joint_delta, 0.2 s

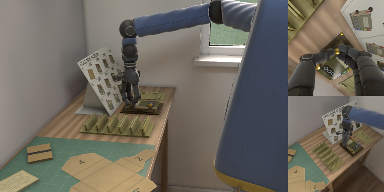R joints 92 51 -101 93 -80 0 155, 799 -401 51, 1 -1 -100, 92 -39 1, 9, tips 0 -15 174, 15 16 177, -15 16 177. Torso joints 675. Base. Camera -86 861 654, 51 -79 -35, -85 -53 -2

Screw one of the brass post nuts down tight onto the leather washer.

R541499452508519524328527t500483503i500513502m500512501 T485 B500500500
